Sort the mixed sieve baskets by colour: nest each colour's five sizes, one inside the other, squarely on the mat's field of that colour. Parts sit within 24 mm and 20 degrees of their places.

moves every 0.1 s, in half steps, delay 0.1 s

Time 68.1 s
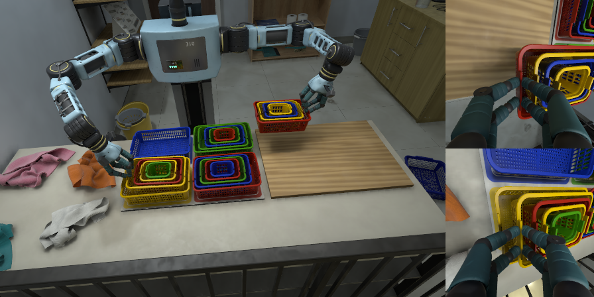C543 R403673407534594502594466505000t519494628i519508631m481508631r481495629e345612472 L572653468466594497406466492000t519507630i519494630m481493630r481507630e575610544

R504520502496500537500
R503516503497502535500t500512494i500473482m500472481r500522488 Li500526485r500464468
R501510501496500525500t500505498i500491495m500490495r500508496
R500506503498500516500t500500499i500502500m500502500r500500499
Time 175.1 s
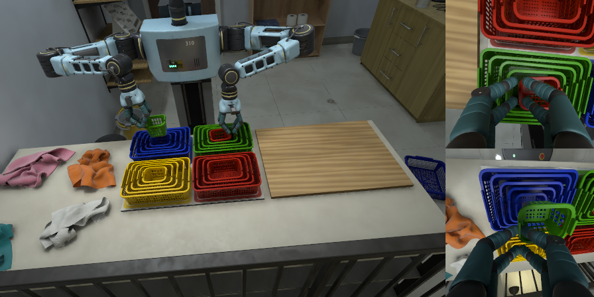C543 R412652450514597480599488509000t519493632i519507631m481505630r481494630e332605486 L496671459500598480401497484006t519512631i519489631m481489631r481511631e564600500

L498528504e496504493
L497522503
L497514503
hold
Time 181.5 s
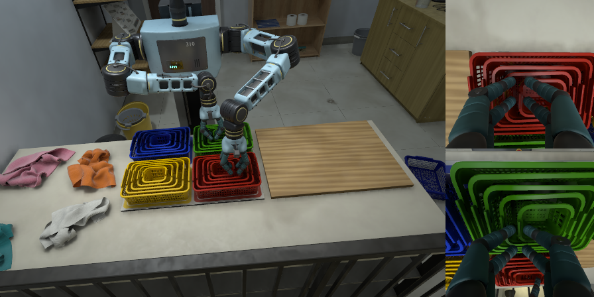C543 R478674456505598480600496508013t519485631i519514631m481512631r481488631e401609458 L499675410498598480400497492013t519515631i519485631m481486631r481514631e546601480

hold
R499498501499500501500r500499501
R496494501498500507500 L500492503500500494500
R493488501498500513500 L503486503502500487500
R490486501498500521500 L506482503501500477500
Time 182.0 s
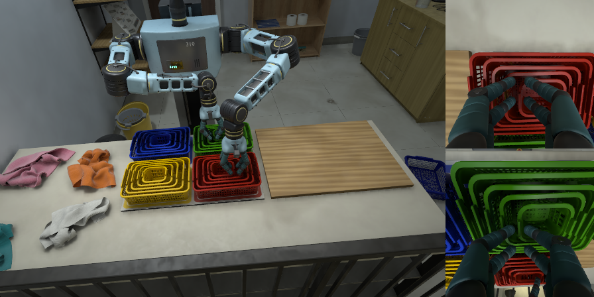C543 R478674456504598479600497508013t519485632i519514631m481515631r481486631e401608458 L499675410499598480400497492013t519515631i519485631m481485631r481514631e546601480

R486486502498500527500e539478510 L511484503502500470500
R482490501498500524500 L520488503502500476500
R479490501500500514500 L525490504
R482474501500500500500 L523472504500500500500
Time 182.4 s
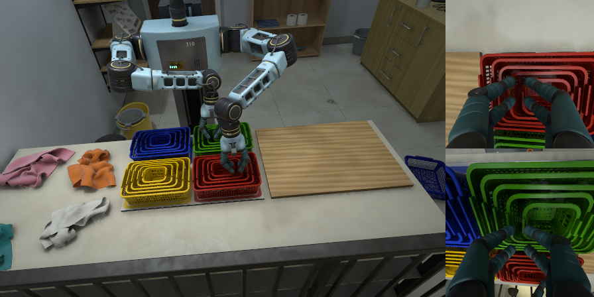C543 R476672456493597478599509508013t519485632i519514631m481515631r481485631e406606459 L501673411511598481401509493013t519515631i519485631m481485631r481514631e543598478

R483452499500500489500 L517452506497500511500
R473434501502500487500 L515434519494500514500
R456426500505500490500t500495500i500506500m500505500r500495500 L517426536490500510500t500506500i500493500m500493500r500507500
R434414499507500496500t500483500i500518500m500517500r500483500 L526416557487500507500t500518500i500482500m500481500r500519500
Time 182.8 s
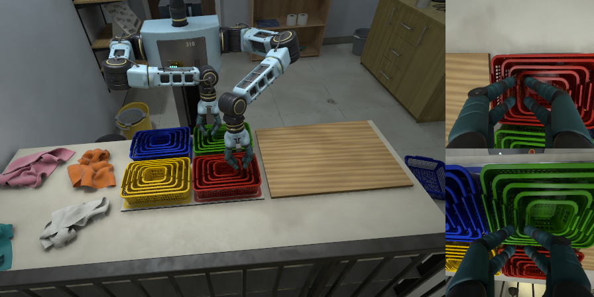C543 R474667455495598479599507508013t519485631i519514631m481515631r481485631e401603458 L504667411508598480401507492013t519515631i519485631m481485631r481514631e547597481

R414406499509500497500t500472500i500529500m500528500r500471500 L534408575484500504500t500529500i500471500m500471500r500530500
R394404498510500499500t500464499i500536500m500536500r500464499 L541404590481500504500t500536500i500463500m500463500r500537500e579474599
R383408498510500499500t500466499i500535500m500535500r500465499 L546408602480500502500t500535500i500463500m500463500r500537500
R371420497510502499500t500477499r500475499 L550420612480500502500r500526499
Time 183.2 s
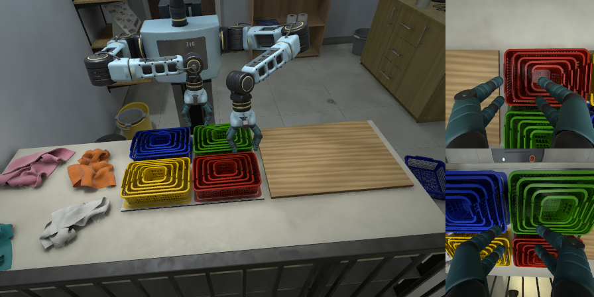C543 R463653455498598482600504509063t519459632i519539632m481538632r481461632e388598458 L509654421505596472400503492065t519542632i519461632m481460632r481540632e558592493

R363436497510502499500t500488500i500516499m500517499r500483499e366486532 L551436613480500502500t500512499
R356458495511500500500t500494500i500508499e364498542 L546458602483500502500i500494499
R350476495510500502500e361510553 L538474582487500501500
R347490495511500500500e362518566 L522488553
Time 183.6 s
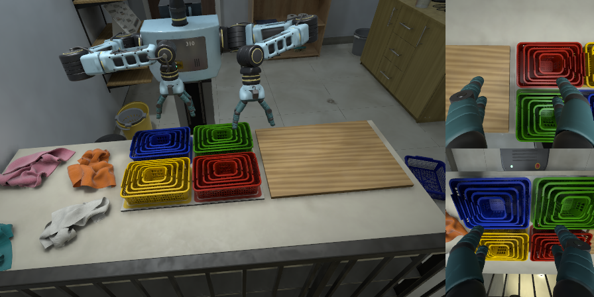C543 R443642454499599487600502508112t519435631i519564632m481565631r481435631e367595462 L517643437504592461400501492112t519566631i519435631m481434632r481565631e570595512

R346496496511500500500
R346500496511500500500
R346500496511500500500
R346500496510500502500
